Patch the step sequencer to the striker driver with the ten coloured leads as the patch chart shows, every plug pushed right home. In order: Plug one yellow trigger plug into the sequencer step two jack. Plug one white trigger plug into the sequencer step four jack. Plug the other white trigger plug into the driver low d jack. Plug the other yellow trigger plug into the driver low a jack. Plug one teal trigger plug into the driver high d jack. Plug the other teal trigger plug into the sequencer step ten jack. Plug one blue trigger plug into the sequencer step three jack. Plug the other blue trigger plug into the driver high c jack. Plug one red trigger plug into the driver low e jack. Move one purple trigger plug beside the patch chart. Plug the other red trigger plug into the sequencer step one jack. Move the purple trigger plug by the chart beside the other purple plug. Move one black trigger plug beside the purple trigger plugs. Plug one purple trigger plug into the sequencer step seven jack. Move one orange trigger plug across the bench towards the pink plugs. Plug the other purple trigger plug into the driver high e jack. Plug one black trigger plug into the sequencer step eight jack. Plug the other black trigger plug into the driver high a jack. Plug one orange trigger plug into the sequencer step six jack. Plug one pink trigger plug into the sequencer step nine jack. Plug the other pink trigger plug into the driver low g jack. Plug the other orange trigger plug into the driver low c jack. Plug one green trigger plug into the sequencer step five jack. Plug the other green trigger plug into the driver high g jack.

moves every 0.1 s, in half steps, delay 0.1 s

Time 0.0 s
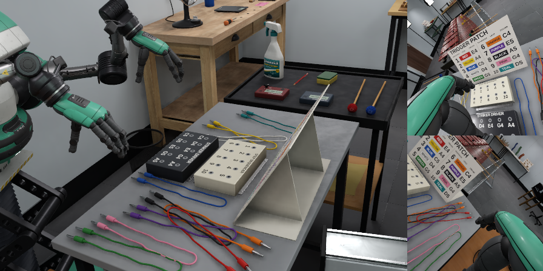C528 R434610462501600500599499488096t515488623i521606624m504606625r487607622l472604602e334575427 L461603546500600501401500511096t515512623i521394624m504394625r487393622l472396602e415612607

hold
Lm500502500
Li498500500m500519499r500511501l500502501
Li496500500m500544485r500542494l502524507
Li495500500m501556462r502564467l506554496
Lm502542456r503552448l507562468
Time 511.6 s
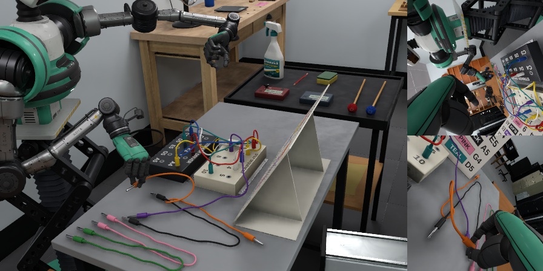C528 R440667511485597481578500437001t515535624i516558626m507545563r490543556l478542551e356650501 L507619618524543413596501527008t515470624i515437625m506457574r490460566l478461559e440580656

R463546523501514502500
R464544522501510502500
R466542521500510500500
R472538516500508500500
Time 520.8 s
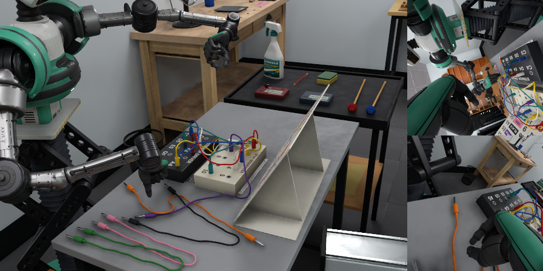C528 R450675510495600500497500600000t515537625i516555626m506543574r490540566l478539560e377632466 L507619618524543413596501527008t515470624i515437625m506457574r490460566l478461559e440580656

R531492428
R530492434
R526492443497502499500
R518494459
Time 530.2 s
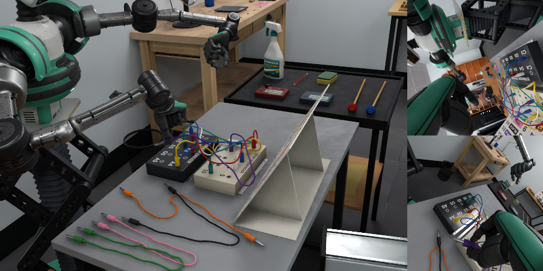C528 R471630517513599504511494599001t515536625i516559627m506545563r490543556l478542551e394602451 L507619618524543413596501527008t515470624i515437625m506457574r490460566l478461559e440580655

R537462596499508470500
R536468599499508470500
R536470602499508470500
R528476602499508470500
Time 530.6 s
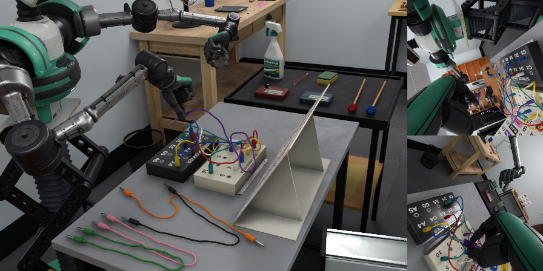C528 R478624535531595502515493599001t515536625i516559627m506545563r490543556l478542551e402606456 L507619618524543413596501527008t515470624i515437625m506457574r490460566l478461559e440580655

R520488600499506470500
R502512598497506471500
R482534597496506473500
R465546594496508473500
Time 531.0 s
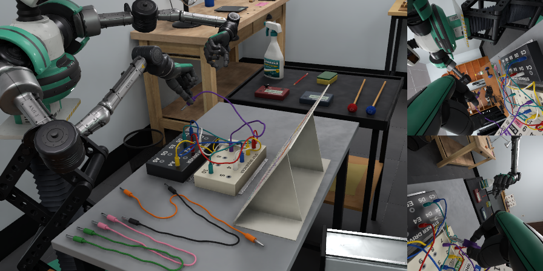C528 R482623555550587498518491598001t515536625i516559627m506545563r490543556l478542551e412611465 L507619618524543413596501527008t515470624i515437625m506457574r490460566l478461559e440580655

R454548585496508473500
R442546564497506471500
R435546540496506473500
R450556522497506478500
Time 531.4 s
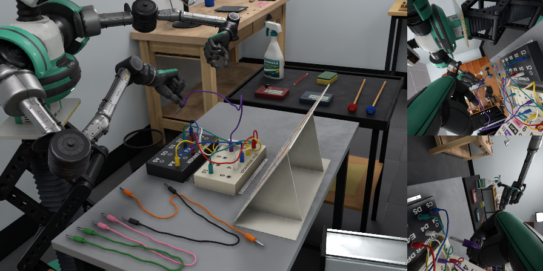C528 R473632571565576494521490597001t515536625i516559627m506545563r490543556l478542551e413621474 L507620618524543413596501527008t515470624i515437625m506457574r490460566l478461559e440580655

R473568514498504482500
R491578508497504485500
R498578508498504487500
R498562508498502489500
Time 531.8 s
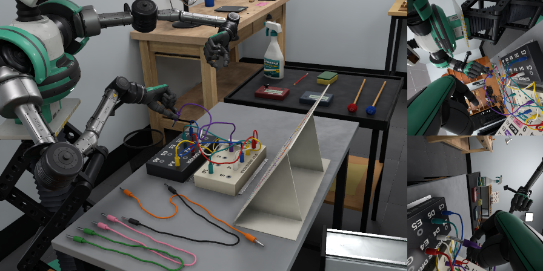C528 R468646573573567490523489597001t515536625i516559627m506545563r490543556l478542551e404629476 L507619618524543413596501527008t515470624i515437625m506457574r490460566l478461559e440580655

R496542505497500492500
R498520501499500496500
R500508500
hold
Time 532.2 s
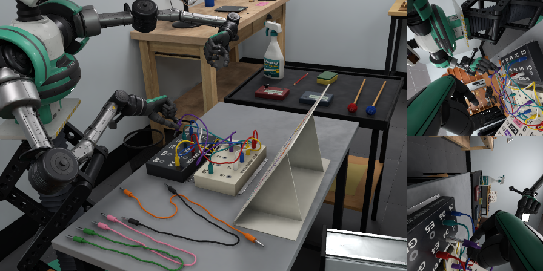C528 R468653574577563489523489597001t515536625i516559627m506545563r490543556l478542551e400633477 L507619618524543413596501527008t515470624i515437625m506457574r490460566l478461559e440580655

hold
hold
hold
hold
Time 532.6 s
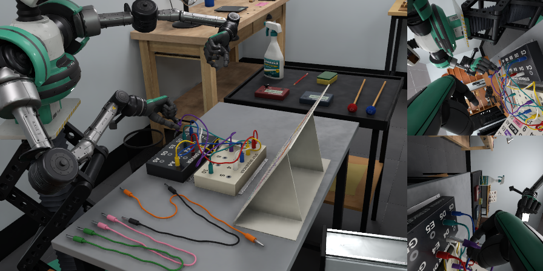C528 R468653574577563489523489597001t515536625i516559627m506545563r490543556l478542551e399633477 L507619618524543413596501527008t515470624i515437625m506457574r490460566l478461559e440580655

hold
hold
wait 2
R498502501500502493500
R496506501499502484500
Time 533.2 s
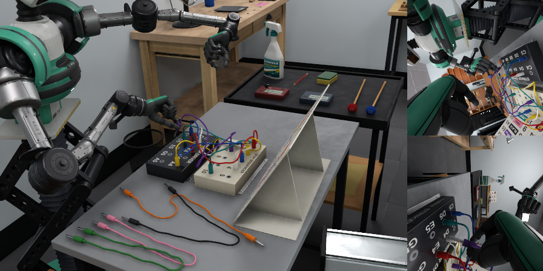C528 R468653574577562488524489596001t515536625i516559627m506545563r490543556l478542551e399634477 L507619618524543413596501527008t515470624i515437625m506457574r490460566l478461559e440580655

R494510502496502476500
R494514502496504473500
R494520502498502482500
R496528501499500491500
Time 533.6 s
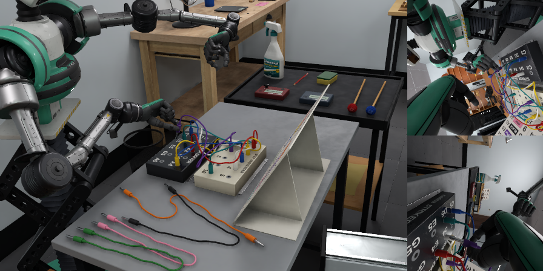C528 R467656575586549485524487596001t515536625i516559627m506545563r490543556l478542551e393637478 L507619618524543413596501527008t515470624i515437625m506457574r490460566l478461559e440580655

R500528500499500496500e493504500
R500526500
R500512500
hold
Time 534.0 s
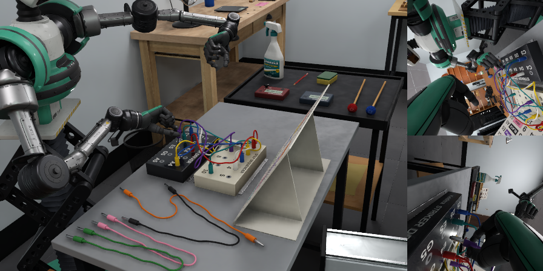C528 R467660575587548485524487596001t515536625i516559627m506545563r490543556l478542551e392638478 L507619618524543413596501527008t515470624i515437625m506457574r490460566l478461559e440580656

hold
R500506500
R500512500
R500512500
R499510498
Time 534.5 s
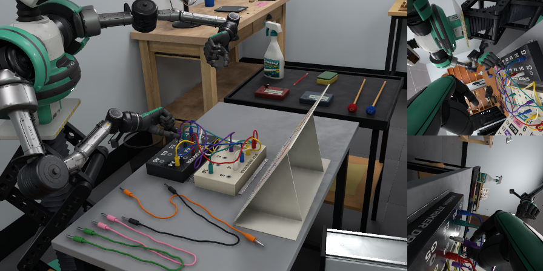C528 R467662575587548485524487596001t515536625i516559627m506545563r490543556l478542551e391638479 L507619618524543413596501527008t515470624i515437625m506457574r490460566l478461559e440580656

R497508499
R498508501
hold
R500502500
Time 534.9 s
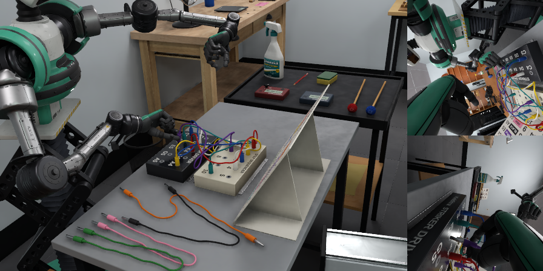C528 R467664575587548485524487596001t515536625i516559627m506545563r490543556l478542551e391639479 L507619618524543413596501527008t515470624i515437625m506457574r490460566l478461559e440580656

hold
hold
hold
R496500501
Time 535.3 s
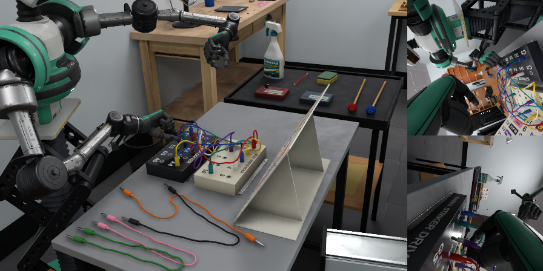C528 R467664575587548485524487596001t515536625i516559627m506545563r490543556l478542551e390639479 L507619618524543413596501527008t515470624i515437625m506457574r490460566l478461559e440580656

R491502501
R487502502
R485502503
R488506503
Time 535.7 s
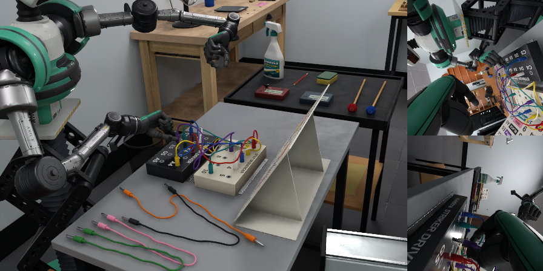C528 R465664575587548485524487596001t515536625i516559627m506545563r490543556l478542551e390639479 L507619618524543413596501527008t515470624i515437625m506457574r490460566l478461559e440580656

R491510501
R496512501
R497512499
hold
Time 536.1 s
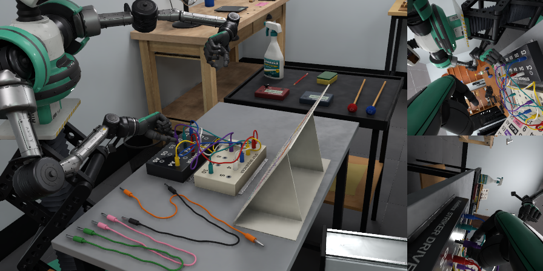C528 R464666576587547485523487596001t514537624i516559627m506545563r490543556l478542551e388640479 L507619618524543413596501527008t515470624i515437625m506457574r490460566l478461559e440580656

R499506498
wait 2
R499500498t502508498i501490497
R499498498t499500500i500499500
Rt500499500i500501500
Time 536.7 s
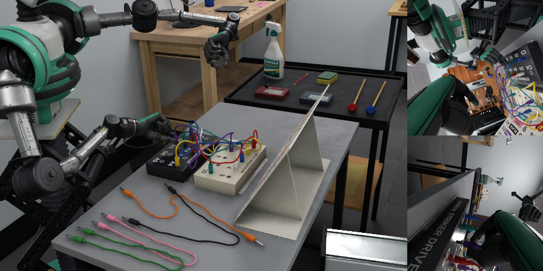C528 R464667575587548485523487596001t514536625i516560627m506545563r490543556l478542551e388640479 L507620618524543413596501527008t515470624i515437625m506457574r490460566l478461559e440580656

R502496499499500503500t500499500i500501500
R503496501495500511500t500498499i500502499
R504496499491500518500t500497500
R506496501487498523500t501495500i500504499m500498503r500498504l500499503
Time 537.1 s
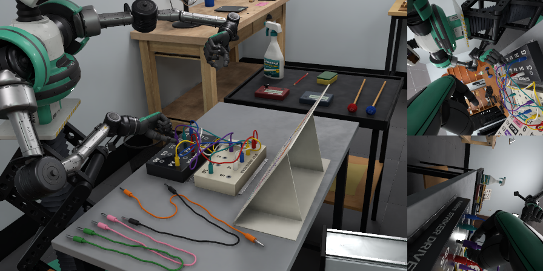C528 R464666575584551484524490597004t513534624i516562627m506545563r490543556l478542551e389639479 L507619618524543413596501527008t515470624i515437625m506457574r490460566l478461559e440580656

R506496501487498523500t501497500i499502499m500497505
R503496501491500516500i499500500m500499507r500498507l501498506
Rt501500500i500498500m500500505l500499504
R500498500m500500504r500500503l500500502
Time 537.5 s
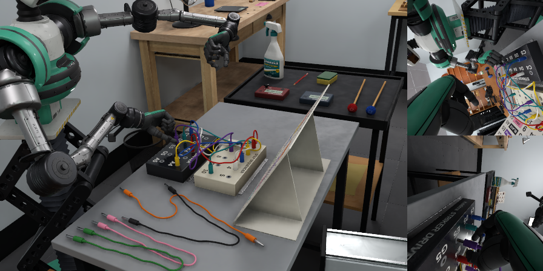C528 R465666575577561481524500597008t514531624i515565626m506542569r490541561l479540555e396638481 L507619618524543413596501527008t515470624i515437625m506457574r490460566l478461559e440580656

Rm500500502r500500502l500500502
Rt500503500i500495500m500501504r500499503l501499503
Rt500505500i500493500l501499503
Rt500505500i500493500r500500502
Rt500505500i500499499
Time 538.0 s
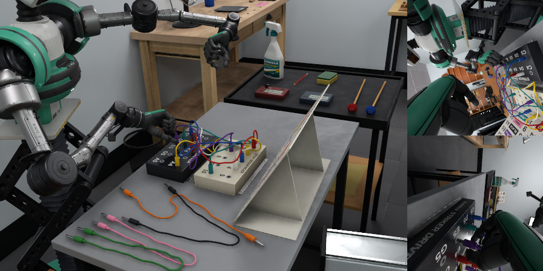C528 R465666575577561481524500597003t515534625i515561627m507543574r490540566l479539559e397638481 L507619618524543413596501527008t515470624i515437625m506457574r490460566l478461559e440580656

Rt501507498i502489497
Rt503521492i505475490m500500497r500500498l500501498
Rt504533484i507463481r500500497l501500497
Rt505536480i509460476m500500497l501500497
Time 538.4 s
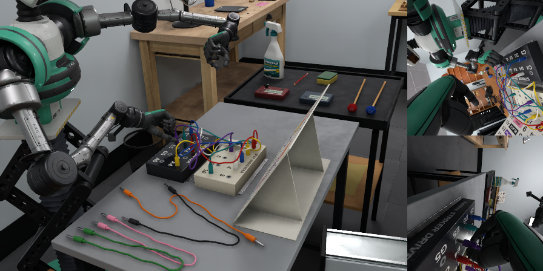C528 R465666575577561481524500597001t515536624i515559626m507544574r490540566l479539559e397638481 L507619618524543413596501527008t515470624i515437625m506457574r490460566l478461559e440580656

Rt505536480i509460476m500500497r500500497l501500497
Rm500500497r500500497
Rt504535481m500500497l500500498
Rm500500497r500500497l500500498
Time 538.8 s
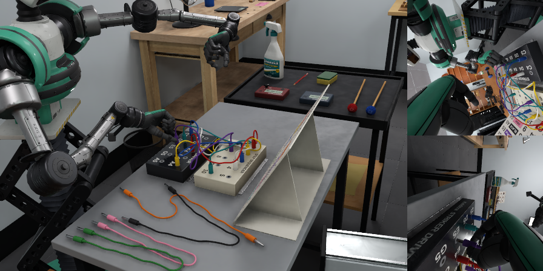C528 R465666575577561481524500597000t516537624i516559626m507544570r491540562l479539556e396638481 L507619618524543413596501527008t515470624i515437625m506457574r490460566l478461559e440580656

hold
Rm500500497r500500497l500501498
R499506498
R499512498m500500497r499501498l500501498
R497518499
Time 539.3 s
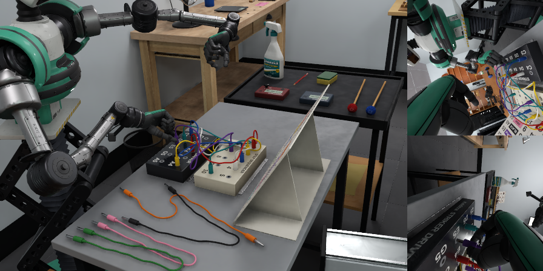C528 R465666575577561481524500597000t515537624i516559626m507544566r491540558l479540553e396638481 L507619618524543413596501527008t515470624i515437625m506457574r490460566l478461559e440580656

R499520498
R499522498m500501499r500501499l500501499
R501526497
R501528497
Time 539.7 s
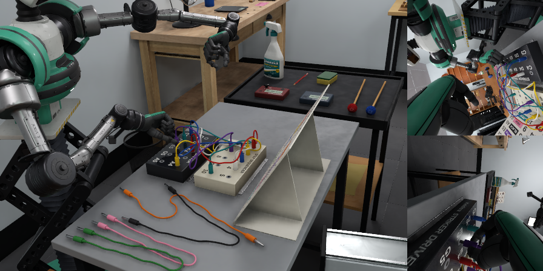C528 R465669576578560481524500597000t514537624i516559626m507545563r490541557l478541551e395638481 L506619618524543413596501527008t515470624i515437625m506457574r490460566l478461559e440580656

R501526497r500502499
hold
hold
hold
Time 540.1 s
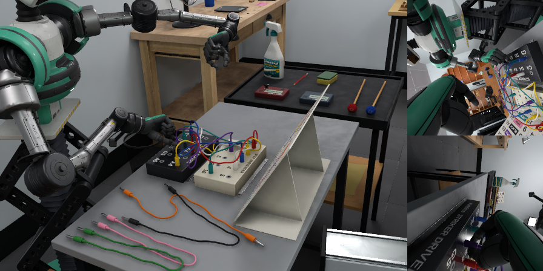C528 R465671576578560481524499597000t513537623i516559626m507545563r490543556l478542551e395639482 L506619618524543413596501527008t515470624i515437625m506457574r490460566l478461559e440580655

R501508497t505527488i506468485
R499500498t502510497i502488497
R499500498t500499500i500501500
R499500498
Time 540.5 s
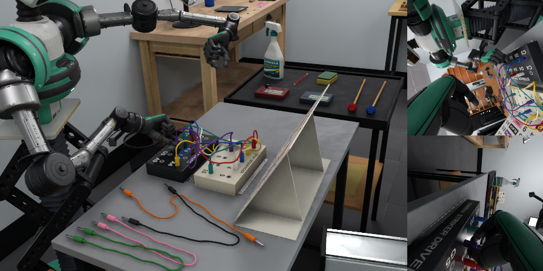C528 R465670576577561481524500597001t514537624i515560627m507545563r490543556l478542551e395639482 L507620618524543413596501527008t515470624i515437625m506457574r490460566l478461559e440580655

R496494501t499498499i500501499
R488484503t500498499i500501499
R478466507t500495500i500504499m500500502r500499501l500499501
R473448506t501496501i500503500m500501504r500499502e509494499
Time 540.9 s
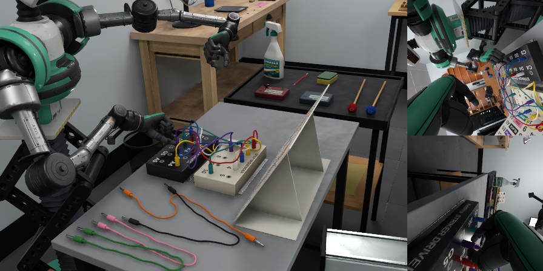C528 R463667576577561481524500597005t514533623i515563626m507545563r490543556l478541551e395639482 L507619618524543413596501527008t515470624i515437625m506457574r490460566l478461559e440580656

R476428504501500502500i500502500m500499506r500498506l500499504
R484418494502504506500i500499500m500499503r500499504
R496420473505512518500m500497505r500497505l501499506
R507432449506522530500m499499505r500498504
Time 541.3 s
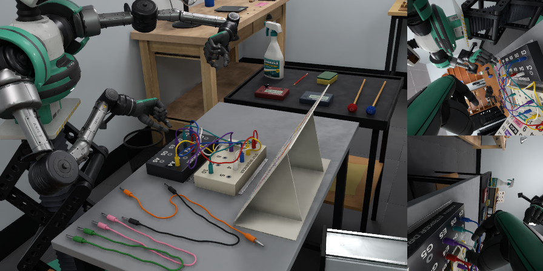C528 R459654576575564480526500597009t514530624i515564626m507544568r490541561l478540554e397637481 L507619618524543413596501527008t515470624i515437625m506457574r490460566l478461559e440580655

R514456428510526536500m499500505l501499504
R516480414513528540500m500500502l500500502
R518496403515530540500m500501502r500501501
R519504400519530538500m500500501r500501501l500500501
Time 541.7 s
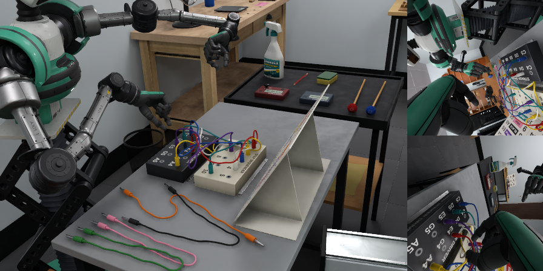C528 R460647560552582475543501590008t514530624i515564626m506543573r490539564l479539559e399633476 L507619618524543413596501527008t515470624i515437625m506457574r490460566l478461559e440580655

R519510397520528537500r500501501
R519512397521528534500r500501501
R518512398523528533500
R517518401523528533500
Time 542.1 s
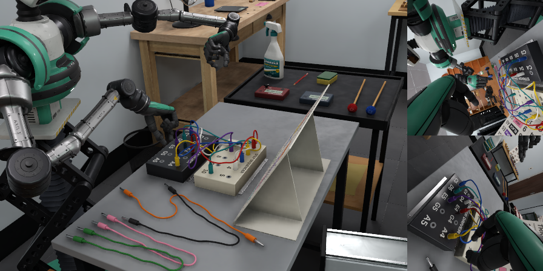C528 R463650537521596483562501579008t514530624i516564626m506543574r490540566l479539560e389623460 L507619618524543413596501527008t515470624i515437625m506457574r490460566l478461559e440580655

R514536415522524529500
R512558429520522522500
R508576444518518519500
R507582454516516516500
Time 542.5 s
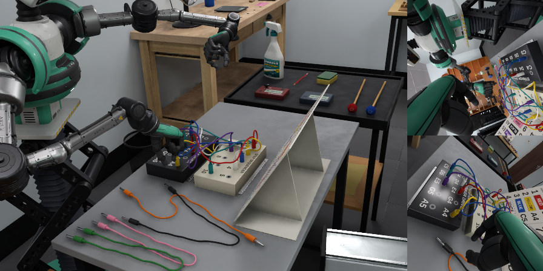C528 R465659523503600495572501569008t514530624i516564626m506543574r490540566l479539560e383618455 L507619618524543413596501527008t515470624i515437625m506457574r490460566l478461559e440580655

R503570466512512511500
R501548477507508507500
R502524489504504502500
R501508497501502502500
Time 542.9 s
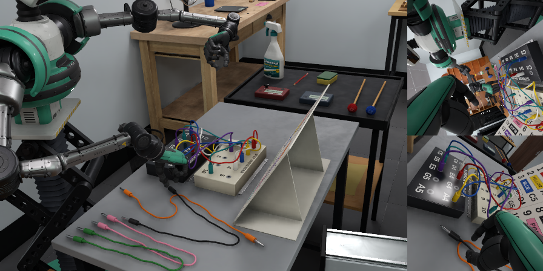C528 R466672516496600503577501563008t514530624i516564626m506543574r490540566l479539560e378618455 L507619618524543413596501527008t515470624i515437625m506457574r490460566l478461559e440580655

hold
hold
R499510516
R496522529501502497500
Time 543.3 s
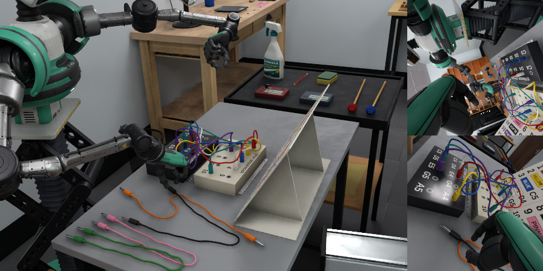C528 R466672517495600503578502563008t514530624i516564626m506543574r490540566l479539560e378618455 L507619618524543413596501527008t515470624i515437625m506457574r490460566l478461559e440580655

R494534541501504497500
R493538543501504497500
R495538532
R499534516502502499500
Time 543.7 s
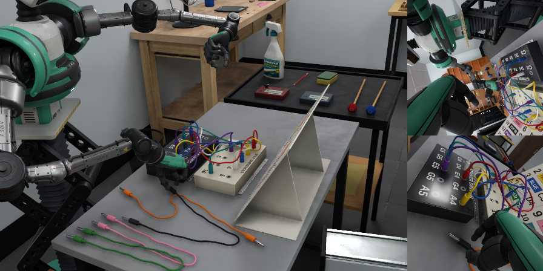C528 R465679525497600504579500562008t514530624i516564626m506543574r490540566l479539560e379624459 L507619618524543413596501527008t515470624i515437625m506457574r490460566l478461559e440580655

R499526503
R498518501
R500510500
hold
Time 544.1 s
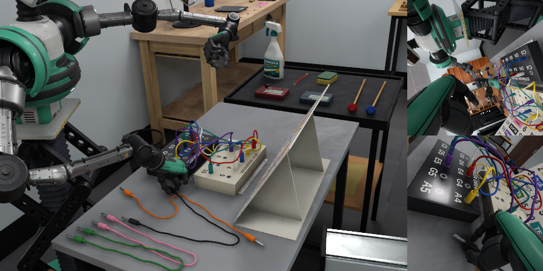C528 R465684526497600505579499561008t514530624i516563626m506543574r490540566l479539560e378627461 L507619618524543413596501527008t515470624i515437625m506457574r490460566l478461559e440580655

hold
Rt501500500i499501500
Rt501502500i500498500
Rt500504500i500496500
hold
Rt500504500i500495500
